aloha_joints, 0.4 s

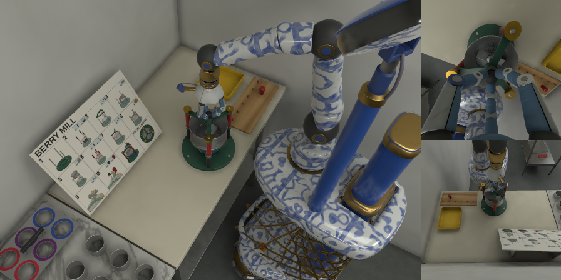R joints -25 5 2 115 0 60 112, 385 169 213, 1 0 -100, 10 -99 0, 16, tips 0 -15 146, 15 8 146, -14 8 146. Torso joints 558. Base. Camera -158 788 1222, 38 -44 -82, -75 -66 1
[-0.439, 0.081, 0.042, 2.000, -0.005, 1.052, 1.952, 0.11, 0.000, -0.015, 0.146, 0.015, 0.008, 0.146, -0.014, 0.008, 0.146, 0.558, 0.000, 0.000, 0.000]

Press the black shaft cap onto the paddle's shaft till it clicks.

[-0.439, 0.083, 0.043, 2.007, -0.006, 1.041, 1.952, 0.01, 0.000, -0.003, 0.140, -0.003, -0.002, 0.136, 0.004, 0.000, 0.136, 0.558, 0.000, 0.000, 0.000]
